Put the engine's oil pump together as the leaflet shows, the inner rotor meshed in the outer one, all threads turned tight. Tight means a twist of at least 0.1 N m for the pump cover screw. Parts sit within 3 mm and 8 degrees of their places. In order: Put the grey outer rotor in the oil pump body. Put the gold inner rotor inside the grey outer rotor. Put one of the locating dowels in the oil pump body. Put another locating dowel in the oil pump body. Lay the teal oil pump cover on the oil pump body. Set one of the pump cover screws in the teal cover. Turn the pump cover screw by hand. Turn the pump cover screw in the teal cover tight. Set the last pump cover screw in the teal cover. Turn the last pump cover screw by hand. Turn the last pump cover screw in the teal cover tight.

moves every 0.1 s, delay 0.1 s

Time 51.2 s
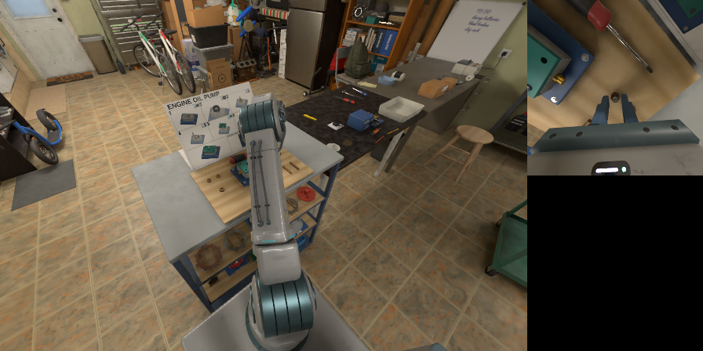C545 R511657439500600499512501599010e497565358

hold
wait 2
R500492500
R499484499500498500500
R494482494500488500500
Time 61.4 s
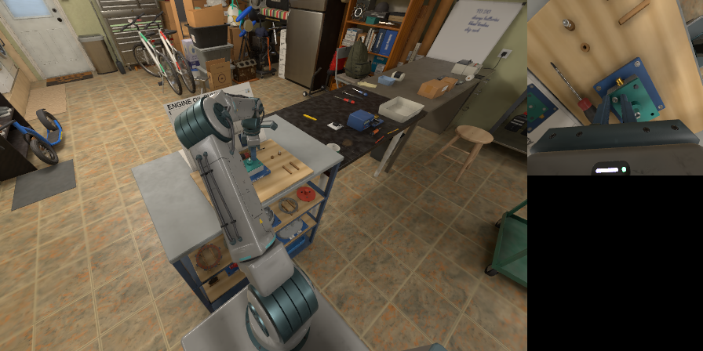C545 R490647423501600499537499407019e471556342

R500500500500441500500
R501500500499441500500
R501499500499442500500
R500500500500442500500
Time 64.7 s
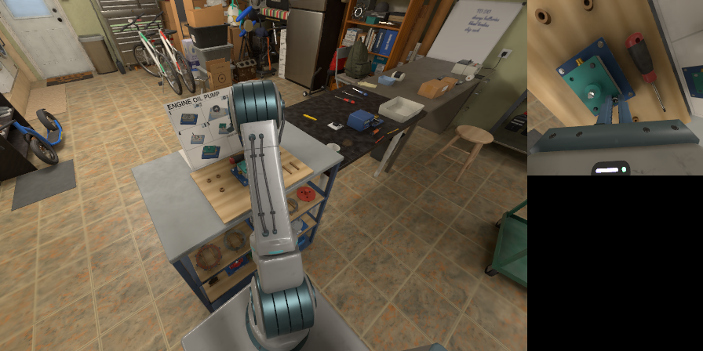C545 R490647423500600500504500600010e493548343

R500499500500559500500e480503498
R500499500500559500500
R500499500500559500500
R501499500500559500500
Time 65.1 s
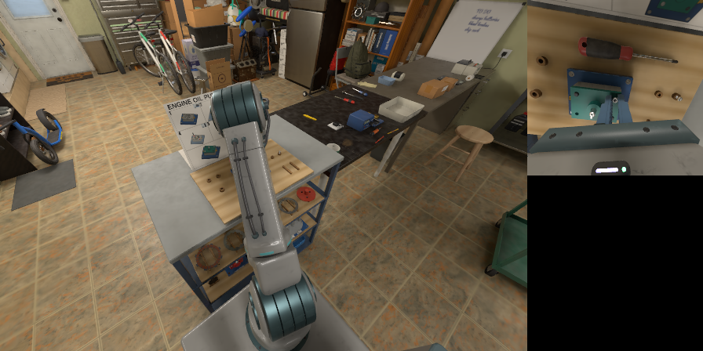C545 R490647423501600500580500560010e485550343

R501499500500560500500
R501499500500560499500
R501500500500559499500e480508499
R501500500500559500500
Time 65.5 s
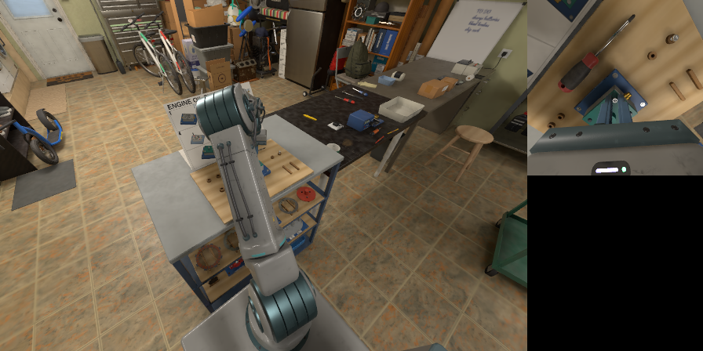C545 R490647423501600499597499476010e478553342

R501500500500559500500
R501500500500559499500
R501500500500559499500
R501500499500559499500e482511500
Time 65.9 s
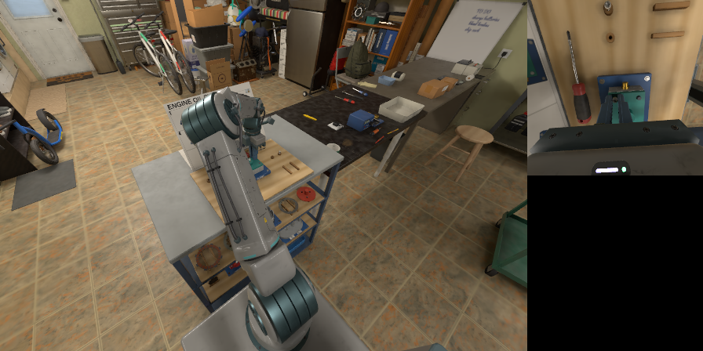C545 R490647423501600499543499410010e471556342

R501500499500559499500
R501500499500560499500
R501500499500560500500
R501500499500559500500e484514501
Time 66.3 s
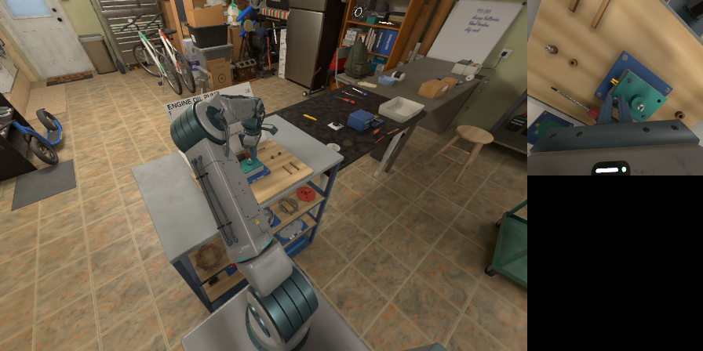C545 R490647423500600499456499410010e464561342

R501500499499559499500
R501500499499559499500
R501500499499559499500
R501500499500555499510
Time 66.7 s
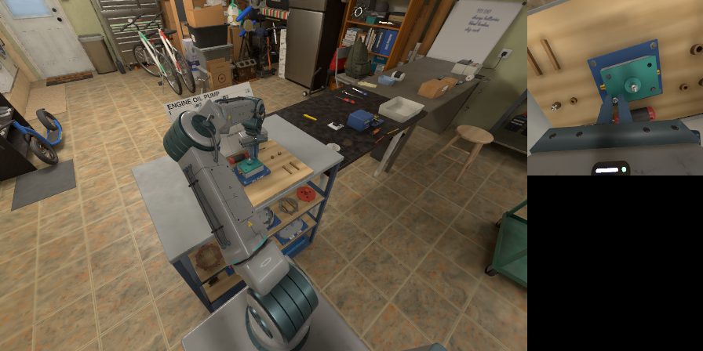C545 R490647423500600499403500477010e458567343

R501500499500535500509
hold
R500500500
R499500500500496499500
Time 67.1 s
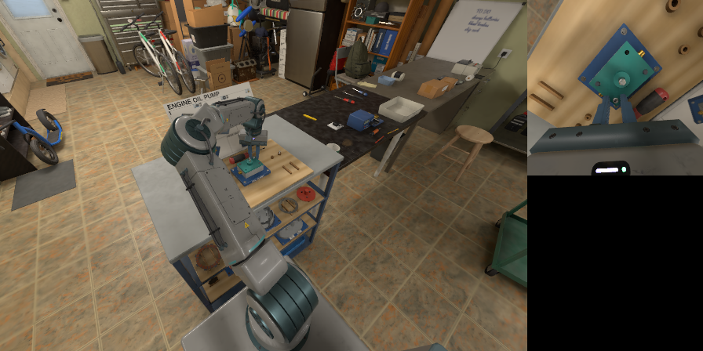C545 R490647423500600500400500508019e457568343

R499500500500476500500e502498500
R500500500500454500500
R501500500500443500500
R501499500500441500500
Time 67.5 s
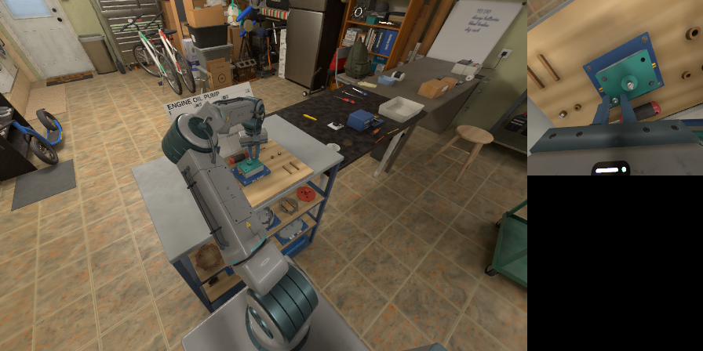C545 R490647423500600499412500453019e460565343

R500499500500441500500
R500500500500442501500e513488499
R500500500500442501500
R500500500500441500500
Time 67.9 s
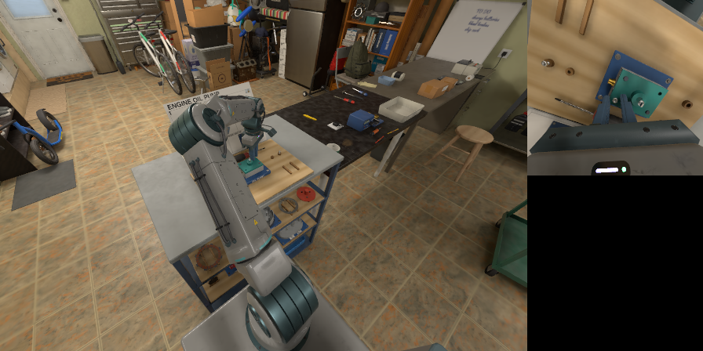C545 R490647423500600499480499402019e466560343

R500499500500441500500
R501499500500442500500
R500500500500442500500
R500500500500442500500e514492499
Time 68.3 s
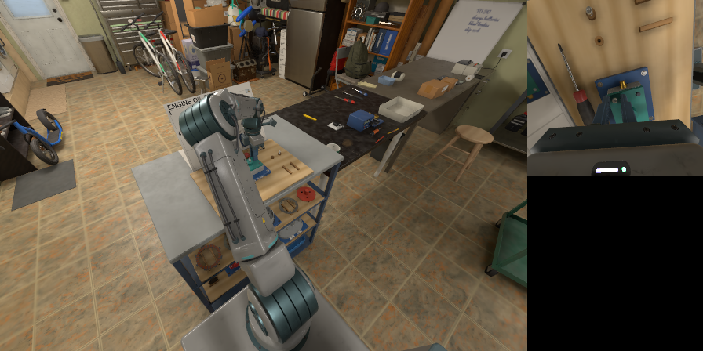C545 R490647423501600499563498422019e473555342

R500500499500441500500
R500499500500441500500
R500499500500442500500
R500499501500442500500
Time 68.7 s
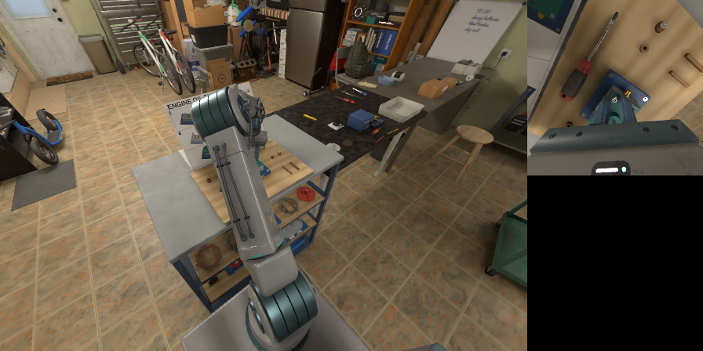C545 R490647423501600500600499499019e480551342

R500500500499442500500
R500500500500442500500e514496501
R500500500500441500500
R500500499500441500500
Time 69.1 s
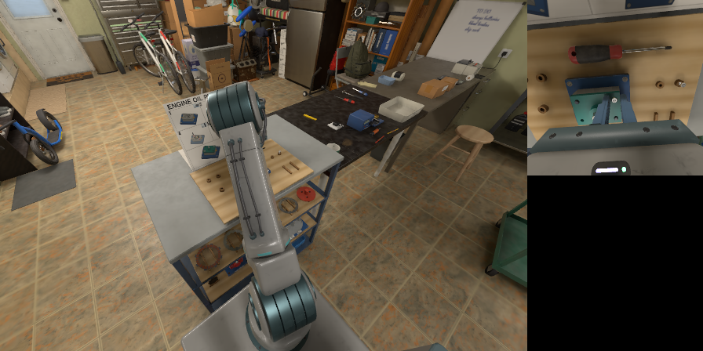C545 R490647423501600500565499576019e487549343

R501499500500442500500
R500500500500442500500
R499500500500442500500
R500500500499441499500
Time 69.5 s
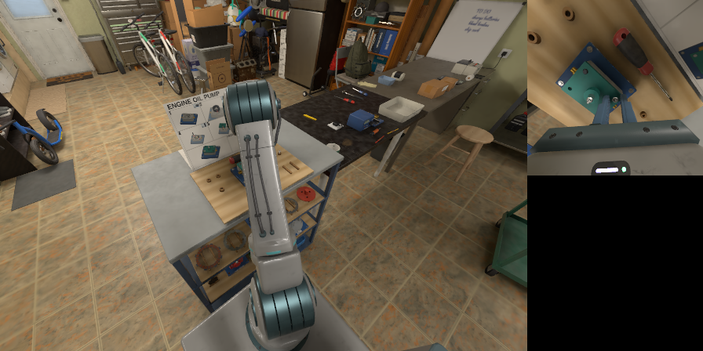C545 R490647423500600500483500599019e494548343

R501500500499441499500
R500500500500445500500
R500500500500463500500
R500500500500481500500
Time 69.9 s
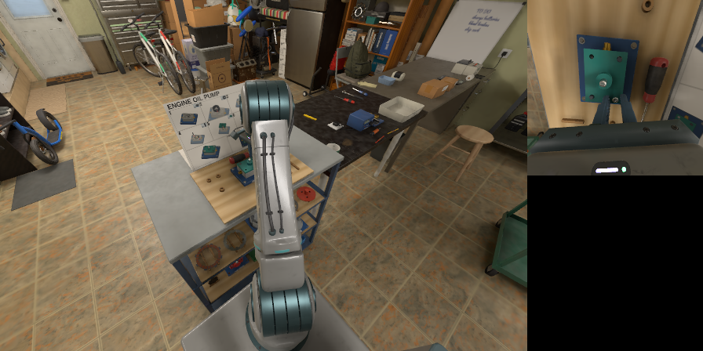C545 R490647423500600500420500560019e500548344

hold
hold
R500500500500500500500
hold
R500500500500500500481
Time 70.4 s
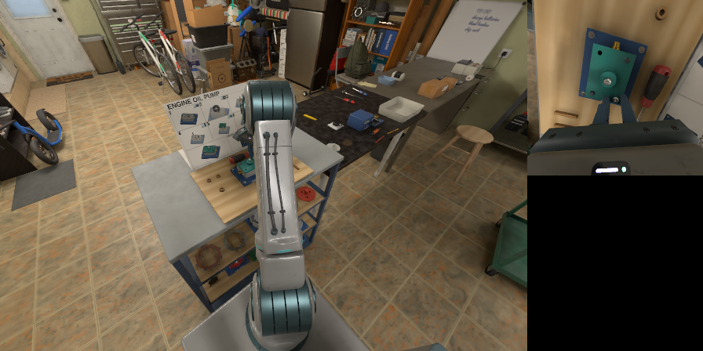C545 R490647423500600500416500555019e501548344

hold
hold
R500499499
R500499499500504500500
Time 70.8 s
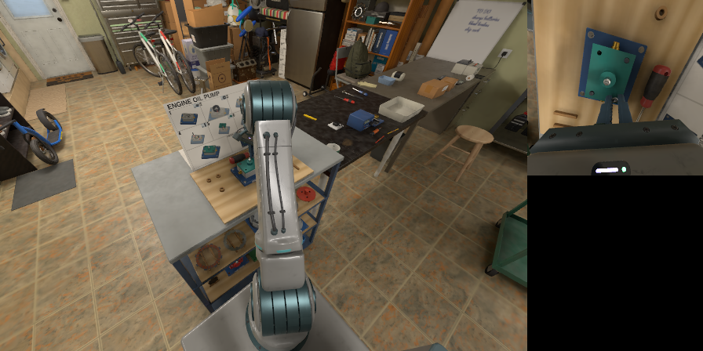C545 R490647423500600500417500555010e501548344

R500499499500525500500e490499499
R500499499500547500500
R500499499500557500500
R500499499500559500500
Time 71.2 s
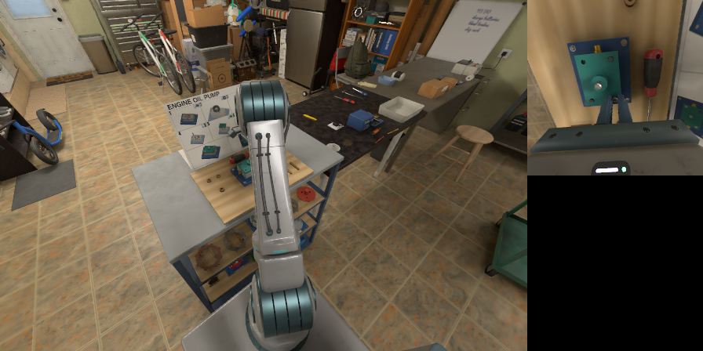C545 R490647423500600500460500592010e496548344

R500499499500559500500
R500499500501559500500
R500499500501559500500e480503498
R500499500500559500500
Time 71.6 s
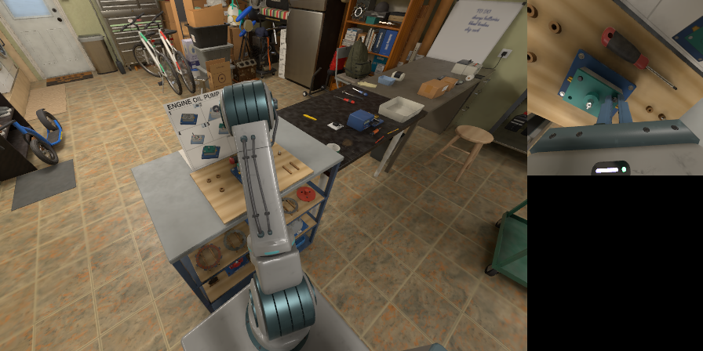C545 R490647423501600500546500589010e489549343

R500499500500559500500
R500499500500559500500
R500499500500560500500
R500499500500560500500
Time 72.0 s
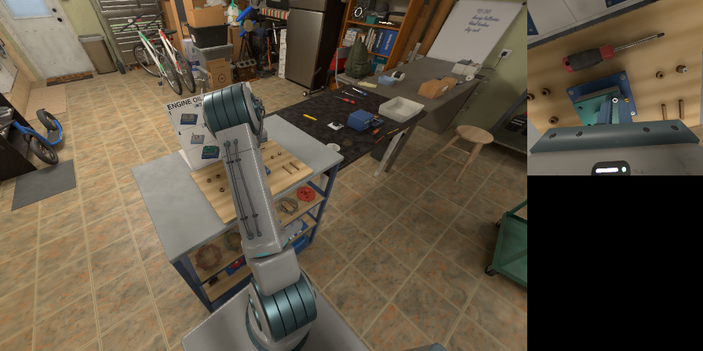C545 R490647423501600499598499520010e482551343

R500499500501559500500e481507499
R500499500500559499500
R500499500500559499500
R501499500500559500500
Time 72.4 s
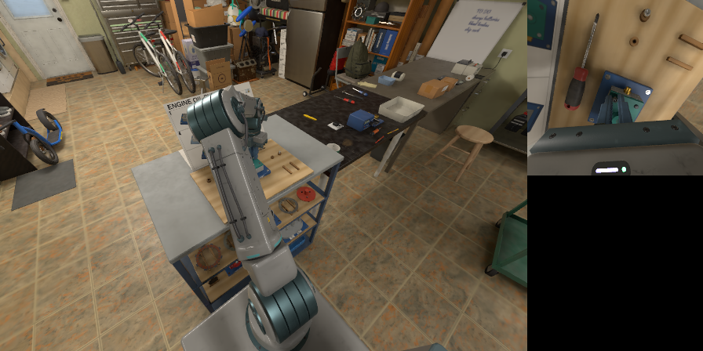C545 R490647423501600499577498436010e474554342

R501499500500559500500
R501499499500559499500
R501499499500559499500e481512499
R501499499500559499500
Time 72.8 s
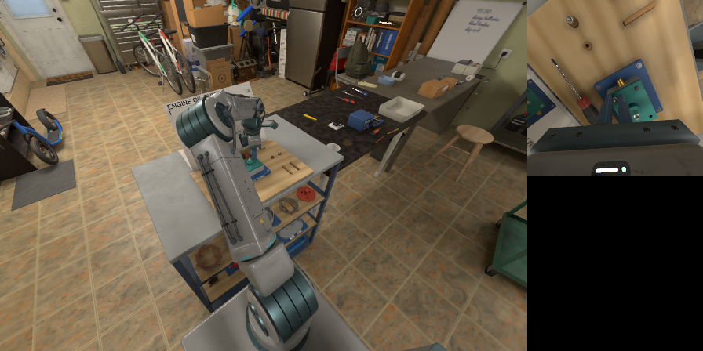C545 R490647423500600499499499400010e467559342

R501499499500559499500
R501499499500560500500
R501500499500560500500
R501500499499559499500
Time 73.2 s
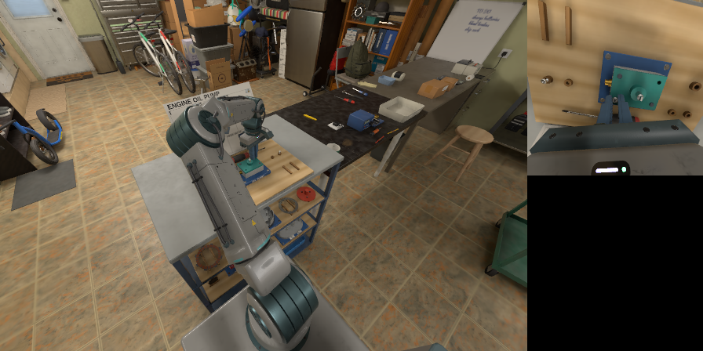C545 R490647423500600499422499438010e461564342

R501500499499559499500e485516501
R500500499499555499510
R500499499500535499509
hold
